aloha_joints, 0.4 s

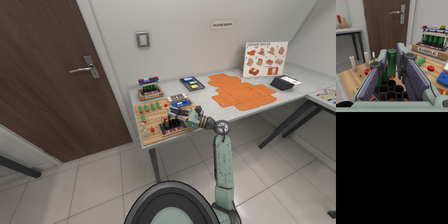R joints 86 34 -67 119 -64 72 -51, 661 16 104, 33 94 1, 94 -33 0, 17. Torso joints 590. Base. Head 4 44. Camera 238 6 517, 72 5 -70, 7 -100 0
[1.507, 0.592, -1.173, 2.082, -1.114, 1.252, -0.898, 0.14, 0.590, 0.000, 0.000, 0.000, 0.075, 0.770]

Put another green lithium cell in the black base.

[1.521, 0.571, -1.193, 2.066, -1.127, 1.276, -0.926, 0.08, 0.590, 0.000, 0.000, 0.000, 0.072, 0.770]
